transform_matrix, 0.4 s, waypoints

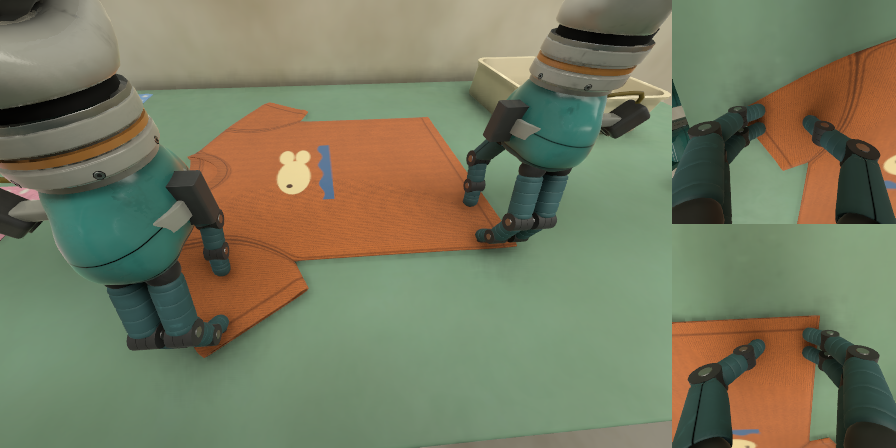R 394 -182 20, 0 0 -100, -100 -8 0, 41, tips 0 -30 146, 12 28 147, -12 28 147. L 290 118 20, 0 0 -100, 100 7 0, 41, tips 0 30 145, 12 -28 146, -12 -28 146. Base. Head 0 49. Camera 186 0 235, 66 0 -75, 0 -100 0
right matrix: 0.081 -0.997 -0.001 0.394 -0.997 -0.081 -0.004 -0.182 0.003 0.002 -1.000 0.020; gripper: 0.041; thumb: 0.000 -0.030 0.146; index: 0.012 0.028 0.147; middle: -0.012 0.028 0.147
left matrix: -0.071 0.997 -0.004 0.290 0.997 0.071 0.000 0.118 0.001 -0.004 -1.000 0.020; gripper: 0.041; thumb: 0.000 0.030 0.145; index: 0.012 -0.028 0.146; middle: -0.012 -0.028 0.146
base: 0.000 0.000 0.000
head: 0.001 0.851

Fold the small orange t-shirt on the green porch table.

right matrix: 0.081 -0.997 -0.001 0.393 -0.997 -0.081 -0.004 -0.182 0.003 0.002 -1.000 0.014; gripper: 0.042; index: 0.012 0.029 0.147; middle: -0.012 0.029 0.147
left matrix: -0.071 0.997 -0.004 0.290 0.997 0.071 0.000 0.118 0.001 -0.004 -1.000 0.014
